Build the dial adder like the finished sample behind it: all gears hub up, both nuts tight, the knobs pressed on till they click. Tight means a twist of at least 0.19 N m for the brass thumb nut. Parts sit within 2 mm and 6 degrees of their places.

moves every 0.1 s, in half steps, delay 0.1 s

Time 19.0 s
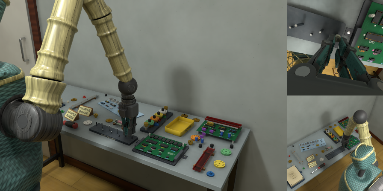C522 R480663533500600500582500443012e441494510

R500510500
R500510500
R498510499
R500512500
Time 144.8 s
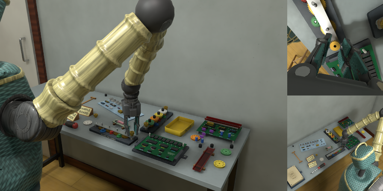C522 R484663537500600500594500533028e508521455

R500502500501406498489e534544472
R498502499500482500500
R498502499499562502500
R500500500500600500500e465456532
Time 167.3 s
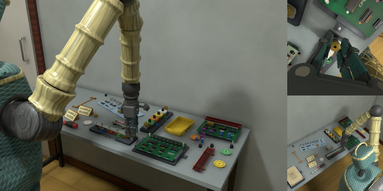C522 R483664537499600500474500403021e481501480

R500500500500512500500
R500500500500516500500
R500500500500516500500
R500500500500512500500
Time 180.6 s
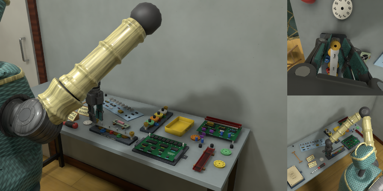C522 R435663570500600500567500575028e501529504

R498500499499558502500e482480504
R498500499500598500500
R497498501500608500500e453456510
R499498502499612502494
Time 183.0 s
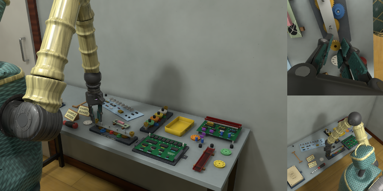C522 R435664571500600500409500459022e434497519

R500496500498418499500e556506487
R500500500499396497500
R500500500501390498500e580514481
R498498499500390500500
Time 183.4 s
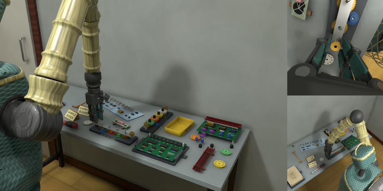C522 R435663571500600500449500414027e443498517

R500500500500392500500
R500500500500392500500e588530482
R498500499501390498500e596538478
R501500498501392498500
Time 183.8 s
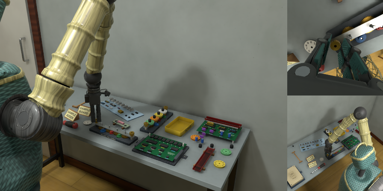C522 R435663571500600500530500405027e463504512

R501502498500392500500e588546482
R500500500500392500500e586550481
R500500500501392498500e579552483
R499500497501392498500
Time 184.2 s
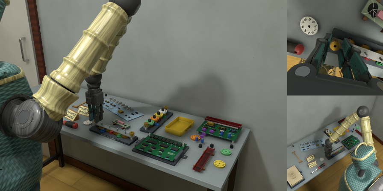C522 R435663571500600500591500458027e482513508

R498500499500390500500e564552488
R497500501500390500500e560552488
R500502500500392500500
R500502500501392498500e544546491
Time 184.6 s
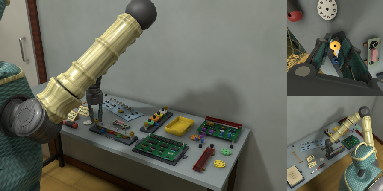C522 R435663571500600500592500539027e496525505

R498502499501396498489
R498504499500460500500
R500502500500544500500e488486504
R500502500500594500500
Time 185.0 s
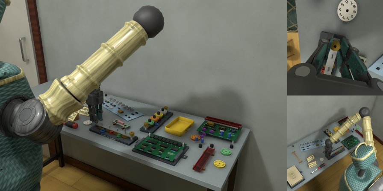C522 R435663571500600500566500575020e503532504

R500500500499608502500e458458510
R500500500499610502500
R500500500497610501500e444452513
R500500500498610499500e439452514
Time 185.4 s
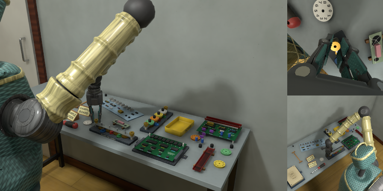C522 R435663571499600501600501506020e495523506

R500500500498612499500
R500500500500610500500e423448516
R500500500500610500500
R500500500498608499500e413452521
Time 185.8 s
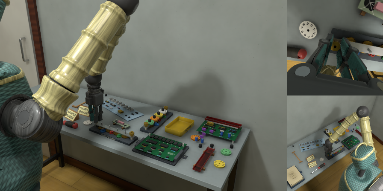C522 R435664571499600501571501429020e480513509

R500500500498610499500
R499498502498610499500e407460521
R499498502500608500500
R501498503500608500500e411472520
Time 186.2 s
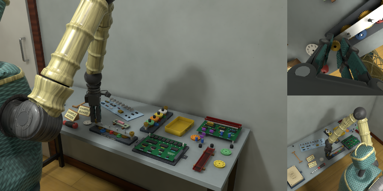C522 R435664571499600500495500400020e462503513

R501498503500610500500
R501498503498608499500e416482518
R501498503498608499510
R501498503501552498508e459492508
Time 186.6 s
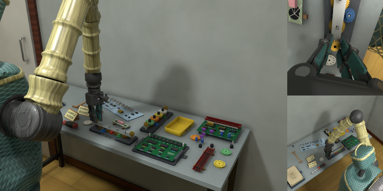C522 R435664571499600500423499436021e444499517

R499498502501462498500
R499498497501406498500e564510483
R501498498501392498500
R498498499500390500500
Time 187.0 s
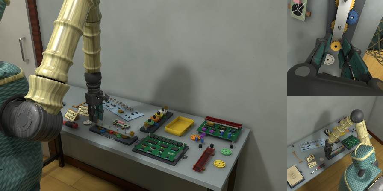C522 R435663571500600500446500416028e445499516

R498498499500390500500e589526480
R501500498501390498500e593532479
R501502498501392498500
R500500500500392500500e590544482
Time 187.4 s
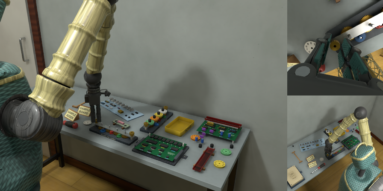C522 R435663571500600500526500404028e464504512

R499500502500392500500e591550481
R500502500500392500500e584552482
R501502498501392498500e577552484
R498500499501392498500
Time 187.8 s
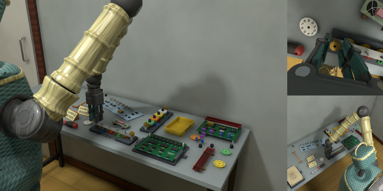C522 R435663571500600500589500454028e483514508

R498500499500390500500e563550487
R500500500500390500500e558550488
R500500500500392500500e551548489
R498502499501394498500
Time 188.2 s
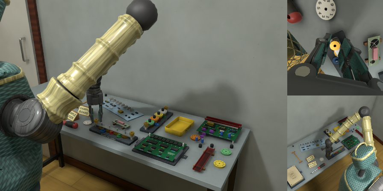C522 R435663571500600500594500535028e497525505

R498504499501394498500e539542493
R500502500500418500500
R500502500500462500500
R497500501500490500500
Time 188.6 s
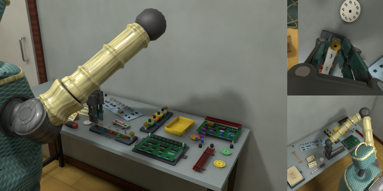C522 R435664571500600500552500586028e505534503

hold
R500500500
R503500499500524500489
R499498502500566500500e482478504
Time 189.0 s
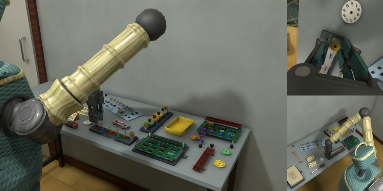C522 R435664571500600500552500585028e505534504

R497498503500596500500
R499498502500606500500e461460507
R500498500500606500500
R500498500499606502500e452454510
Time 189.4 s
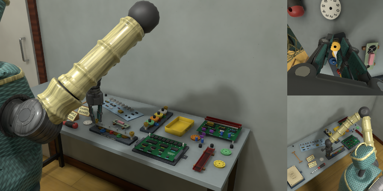C522 R435664571500600500595500531020e499528505

R500498500500608500500e447452510
R501498498500610500500
R501498498500610500500e429448514
R500498500498610499500
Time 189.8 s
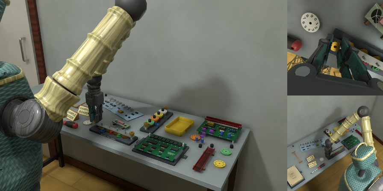C522 R435664571499600501587501451020e487517507

R500498500497610501500e418452518
R500498500500608500500e415456517
R500498500500608500500
R500498500498610499500
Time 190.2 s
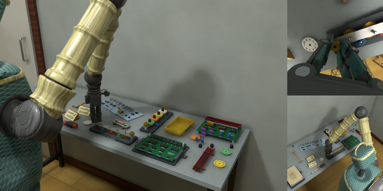C522 R435664571499600501522501403020e470507511

R499498502498610499500e407466521
R499498502498610499500
R499496502500608500500e416478518
R499496502500610500500
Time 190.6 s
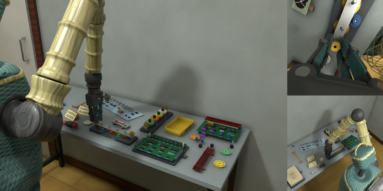C522 R435664571499600500443499418020e451500516

R499496502500576500510
R499494502501490498508e502498494
R500494500501418498500
R503498497501392498500e578516480
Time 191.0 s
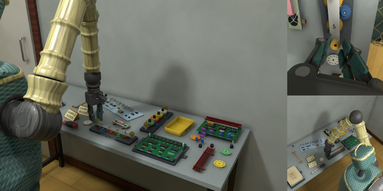C522 R435663571500600500425500434028e442498517

R501498498501388498500
R498498499501390498500e589528480
R498500499501392498500
R501502498500392500500e592540481
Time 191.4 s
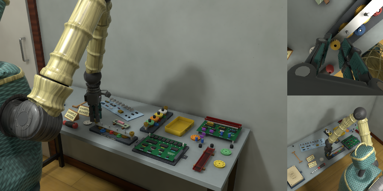C522 R435663571500600501500501400028e460502513

R500500500498392499500e595546480
R500500500501392498500
R500500500501392498500e582550482
R498500499500392500500
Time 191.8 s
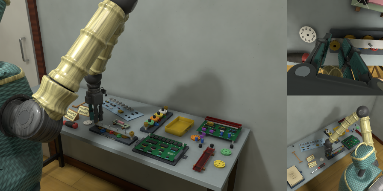C522 R435663571500600500573500432028e479511509

R500502500500390500500e571554486
R500502500501390498500e562552489
R497500501501392498500
R499500502500394500500e546546492
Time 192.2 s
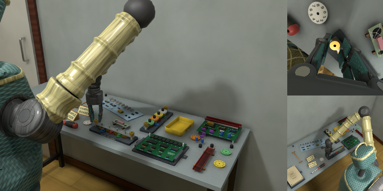C522 R435663571500600500600500509028e495523505

R502500501500396500500e544546491
R500502500501396498500e539542493
R498502499501416498489
R498502499500494500500
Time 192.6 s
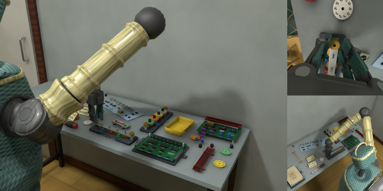C522 R435663571500600500564500576028e504533503

R500500500499568502500e479476505
R500500500500600500500e469466508
R500500500500606500500
R500500500500608500494e454456508
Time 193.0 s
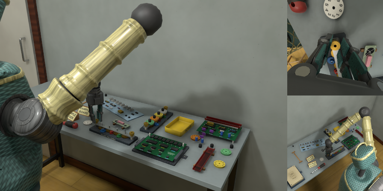C522 R435663571500600500592500539022e501530504

R500500500499610502500
R500500500499610502500e442450512
R500500500498610499500e434448516
R500498500498610499500
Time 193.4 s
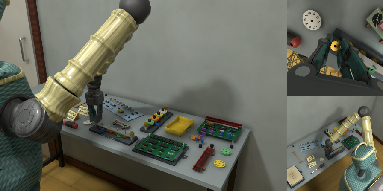C522 R435663571499600501591501459022e491520506

R500498500498610499500e419448517
R500498500498610499500
R500498500498610499500e411452520
R500498500498610499500
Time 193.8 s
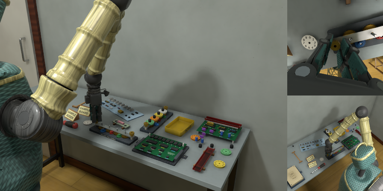C522 R435664571499600500530501405022e474509510

R500498500500610500500e407462521
R500498500500610500500
R500498500498610499500
R500498500498608499500e415480517
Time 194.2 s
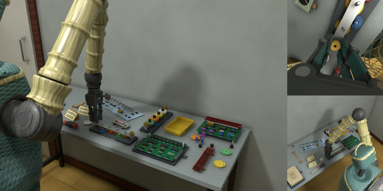C522 R435664571499600501450500414022e455501514

R500498500500604500500
R502498501500568500500
hold
hold
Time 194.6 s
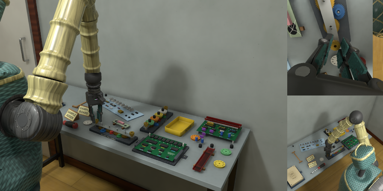C522 R435664571499600500409499459021e440498518

R500496500501452498510e529502492
R500496500501406498506
R501498498501390498500e580516481
R500502500501390498500
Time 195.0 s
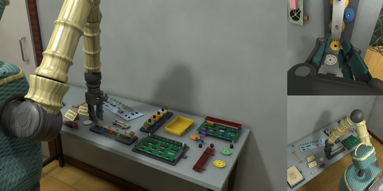C522 R435663571500600500436500423027e446499516

R500500500500390500500e591530481
R498500499500392500500e596536478
R501500498500392500500
R501500498501392498500e588544482
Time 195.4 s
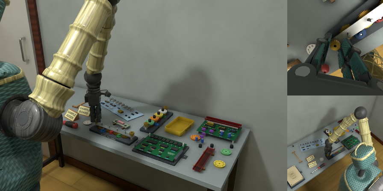C522 R435663571500600500514500401028e466505512

R498500499501392498500
R498502499500392500500e583552484
R500502500500392500500e578556485
R502500501500390500500
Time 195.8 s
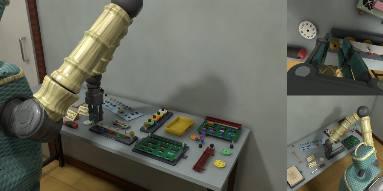C522 R435663571500600500583500444028e484515508

R499500502501390498500e558550488
R497500501501392498500
R500500500500394500500e548546490
R500500500500396500500e546546492
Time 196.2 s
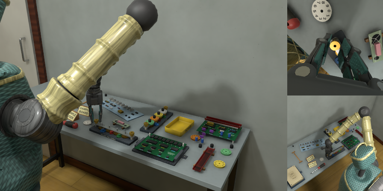C522 R435663571500600500597500523028e497526505

R500502500501396498500
R499504502501402498489e531538497
R497502501500468500500
R500502500499550502500
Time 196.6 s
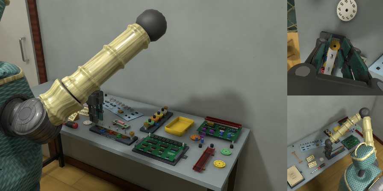C522 R435664571500600500559500581022e506535504

R500500500500594500500e470464506
R501500498500606500500
R501500498500608500500e457456507
R501500498498610499500
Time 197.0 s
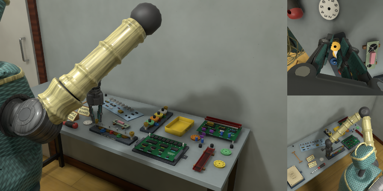C522 R435664571499600501597500526020e501529505

R499500497497612501500e446452512
R499498497498612499500e442450512
R499498497500610500500
R499498497500610500500e426448515
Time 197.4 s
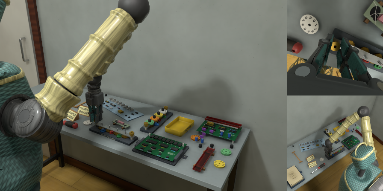C522 R435664571500600500584500446020e490519507

R501498498497612501500
R501498498497612501500e416452520
R500498500498612499500
R500498500498610499500e402456521
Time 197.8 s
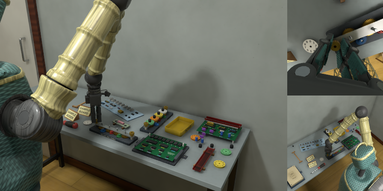C522 R435664571499600500517500401020e474509511

R500498500500610500500e408464519
R500498500500610500500
R500498500498610499500e409474519
R499496502498608499510
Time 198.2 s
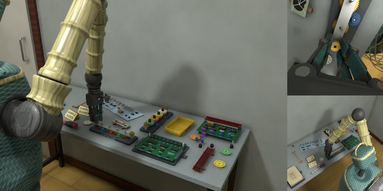C522 R435664571499600500438500422020e454501515

R499496502501550498508e459490506
R500496500501462498500
R501500496500408500500
R503500499500392500500e582522480
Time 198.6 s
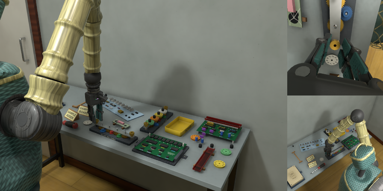C522 R435664571500600500430500429028e447499516

R500498500501390498500e589528478
R498498499501390498500
R500500500501390498500e592540481
R500500500501392498500
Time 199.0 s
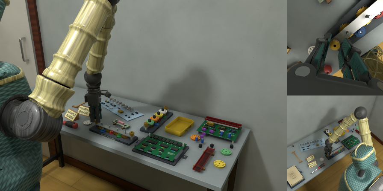C522 R435663571500600500506500400028e465505512

R501500498500392500500e586548481
R499500497500390500500e584554482
R500502500501392498500e577554484
R499502502501392498500
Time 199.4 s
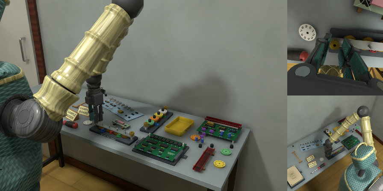C522 R435663570500600500578500437028e485515508

R497500501500392500500e560550488
R498500499500392500500e555550489
R502500501501392498500e548546490
R502500501501394498500
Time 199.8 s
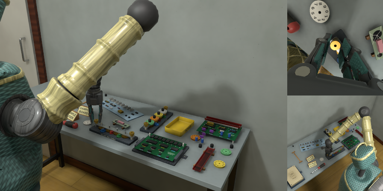C522 R435663571500600500599500515028e498526505

R497502501500396500500e536540494
R497502501500396500500e534542496
R500504500500416500500
R500502500501456498500
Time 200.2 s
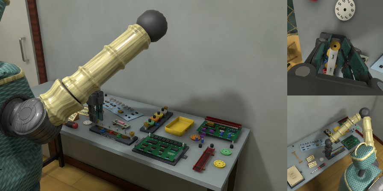C522 R435664571500600500560500580028e506535503

hold
R498498499500500500500
hold
R502500501500520500489e501500498
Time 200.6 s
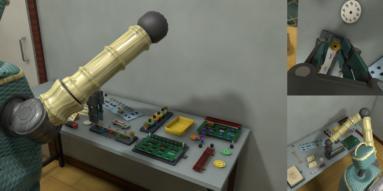C522 R435664571500600500551500586028e507537503

R500500500500562500500
R498500499499594502500e474468505
R500498500500604500500e470464506
R500498500500604500500
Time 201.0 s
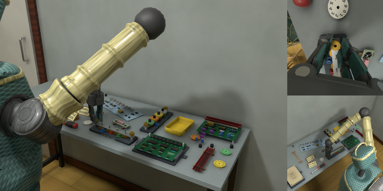C522 R435664571500600500586500551022e505533504

R500498500500608500494e457456507
R500498500500608500500
R500498500499610502500e446452512
R500498500497610501500e442452512
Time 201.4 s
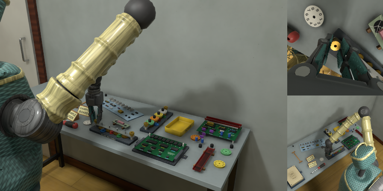C522 R435664571499600501596501472022e495524506

R500498500498610499500e433450513
R500498500498610499500
R502498501498610499500e418446518
R503498499498610499500e414450519
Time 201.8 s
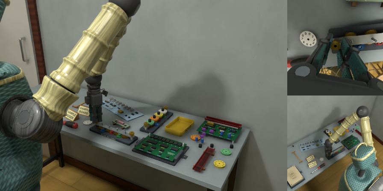C522 R435664571499600500544501410022e482514509

R503498499499610497500e408452519
R503498499499608497500
R503498499498610499500e402462521
R503498499498610499500e408468519
